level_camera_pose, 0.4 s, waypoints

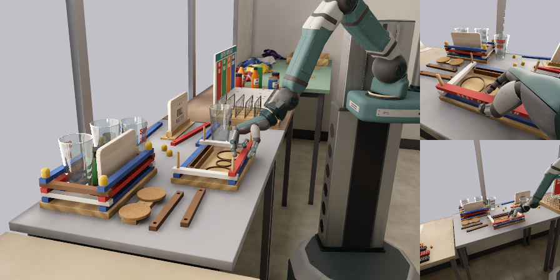R 106 452 1205, -18 76 -62, -96 1 29, 18, tips 15 24 124, 15 70 126, 6 44 71. Base. Camera 1312, 0 32 95, 100 -1 0
R526613551482576438404501529018t500500500i500500500m500500500 B500500500

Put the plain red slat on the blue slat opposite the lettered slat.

R523598555481578440405500530018m500500502
